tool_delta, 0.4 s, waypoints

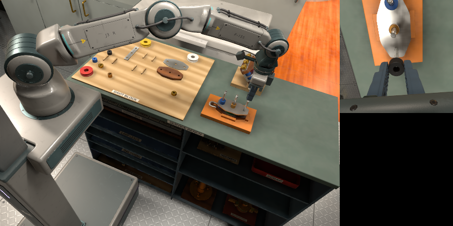R 354 638 655, 0 100 -1, 41 1 91, 23. Base. Camera 1585, 6 76 65, 100 -7 0

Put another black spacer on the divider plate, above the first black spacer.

R501500511500500500477 B500500500
